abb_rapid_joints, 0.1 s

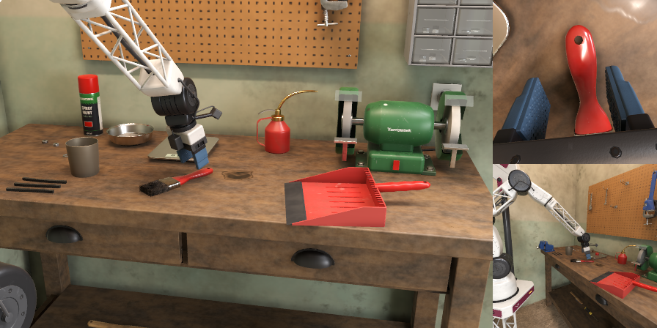R joints -33 -14 52 94 -12 33 31, 630 372 51, 28 5 -96, 18 -98 0, 56. Camera -22 -847 551, 52 78 -35, 83 -56 0
MoveAbsJ [-33.0,-14.0,51.8,93.7,-11.5,33.3,31.3], vmax, fine, tool0;
g_MoveTo 56.0;

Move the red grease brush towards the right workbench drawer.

MoveAbsJ [-32.9,-13.6,52.1,93.5,-12.0,32.7,31.8], vmax, fine, tool0;
